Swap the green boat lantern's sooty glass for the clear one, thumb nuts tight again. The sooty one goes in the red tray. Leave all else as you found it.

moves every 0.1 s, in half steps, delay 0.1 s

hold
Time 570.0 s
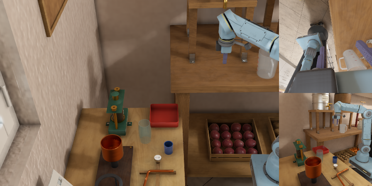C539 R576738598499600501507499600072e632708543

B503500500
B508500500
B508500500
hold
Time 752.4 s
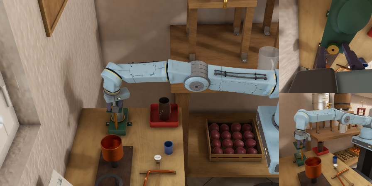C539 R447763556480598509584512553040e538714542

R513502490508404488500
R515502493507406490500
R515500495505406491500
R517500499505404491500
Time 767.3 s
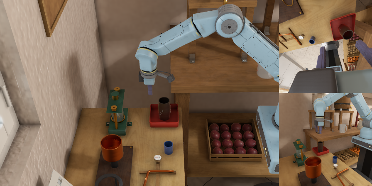C539 R492746558500600500508500600072e565661550

hold
R500502500500500500500
hold
hold
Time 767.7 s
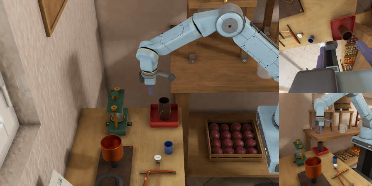C539 R492746558500600500505500600072e565661550

hold
hold
hold
hold
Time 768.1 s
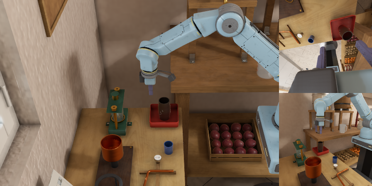C539 R492746558500600500505500600072e565661550

hold
hold
hold
hold
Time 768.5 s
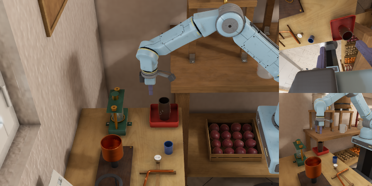C539 R492746558500600500505500600072e565661550

done
